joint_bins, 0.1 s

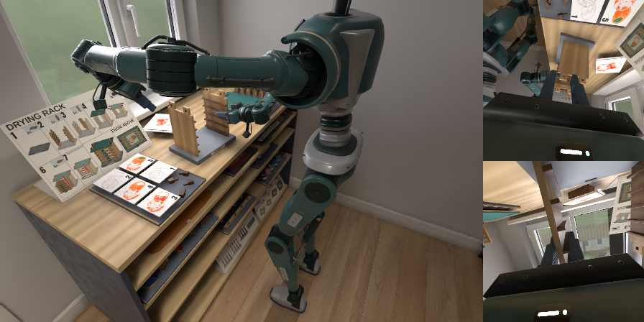R joints 48 12 -99 105 -29 -104 99, 448 -7 136, 96 -14 -25, 14 99 0, 20. L joints 119 63 -125 78 -40 84 89, 475 342 308, -8 -57 -82, 99 -14 0, 28. Torso joints 481. Base. Camera -155 846 654, 41 -69 -60, -87 -50 -2

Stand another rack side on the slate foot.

128 128 128 128 128 128 128 69 128 128 128 128 128 128 128 66 128 128 128 128
